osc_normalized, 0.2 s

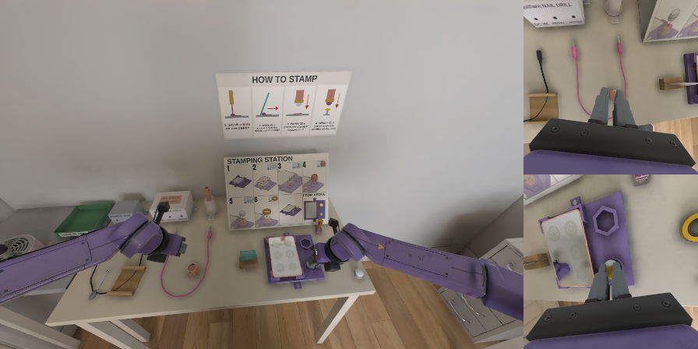R 469 -180 826, 24 26 -93, 8 -96 -25, 11. L 468 250 918, 40 -8 -91, -20 -98 0, 14. Base. Camera 136 -1 1466, 78 -1 -62, -1 -100 0

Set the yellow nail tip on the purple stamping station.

[0.000, -0.023, -0.006, 0.000, 0.000, 0.000, 0.81, 0.000, 0.000, 0.000, 0.000, 0.000, 0.000, 0.70, 0.000, 0.000, 0.000]
